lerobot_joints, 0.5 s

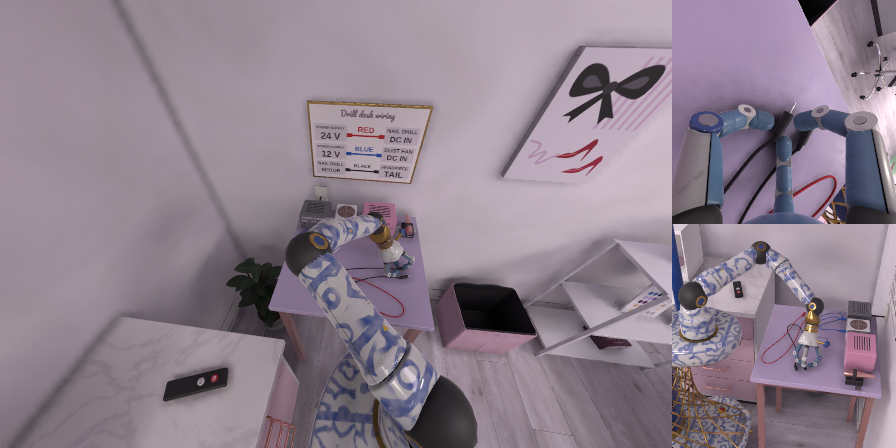R joints -50 72 -64 99 40 51 139, 512 -60 9, -10 -50 -86, -93 -27 26, 24, tips 0 -20 133, 17 10 133, -17 10 132. Torso joints 517. Base. Head 4 46. Camera 21 156 743, 70 4 -72, 6 -100 0
{"j1.pos": -50.3, "j2.pos": 71.7, "j3.pos": -63.6, "j4.pos": 99.4, "j5.pos": 39.7, "j6.pos": 51.1, "j7.pos": 138.7, "grip.pos": 17, "thumb_x.pos": 0.0, "thumb_y.pos": -20.4, "thumb_z.pos": 132.8, "index_x.pos": 17.1, "index_y.pos": 10.0, "index_z.pos": 132.7, "middle_x.pos": -17.3, "middle_y.pos": 9.9, "middle_z.pos": 132.5, "t1.pos": 517.1, "forward.pos": 0.0, "left.pos": 0.0, "turn_left.pos": 0.0, "pan.pos": 3.6, "tilt.pos": 45.8}

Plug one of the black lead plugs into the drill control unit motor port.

{"j1.pos": -50.3, "j2.pos": 71.7, "j3.pos": -63.5, "j4.pos": 99.6, "j5.pos": 39.8, "j6.pos": 50.8, "j7.pos": 138.7, "grip.pos": 17, "thumb_x.pos": 0.0, "thumb_y.pos": -20.3, "thumb_z.pos": 132.9, "index_x.pos": 16.9, "index_y.pos": 10.5, "index_z.pos": 132.3, "middle_x.pos": -17.7, "middle_y.pos": 10.0, "middle_z.pos": 132.7, "t1.pos": 517.0, "forward.pos": 0.0, "left.pos": 0.0, "turn_left.pos": 0.0, "pan.pos": 3.5, "tilt.pos": 45.8}
